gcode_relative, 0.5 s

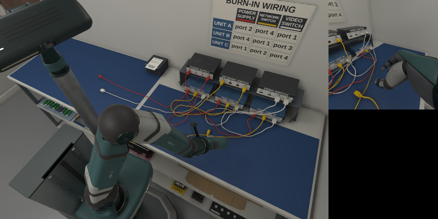R 341 445 973, -14 65 -74, 98 22 1, 17, tips 15 24 124, 15 70 126, 7 44 74. Base. Camera 413 -55 1819, -35 51 -78, 88 46 -10

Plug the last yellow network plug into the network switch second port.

G91 G1 X-20.4 Y9.8 Z-26.3 A0.0 B0.0 C2.5 S17.5
M100 (base) -1.0 0.0 0.0
